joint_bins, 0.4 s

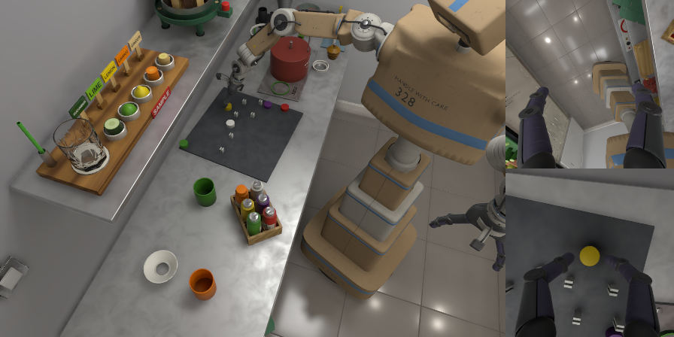R joints 60 78 -123 57 -20 6 -120, 226 -767 56, 16 -30 -94, -89 -45 0, 46, tips 0 -32 146, 0 31 146. L joints 139 8 -146 61 -81 62 -147, 454 279 488, 0 0 -100, 0 -100 0, 126, tips 0 75 146, 0 -74 147. Torso joints 649. Base. Camera 1007 155 1260, -40 -39 -83, -69 73 -1

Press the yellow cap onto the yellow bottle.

105 111 128 106 145 138 142 94 128 128 128 128 128 128 128 128 128 128 128 128 128 255 128 128 128 128 128 128 128 128 128 128
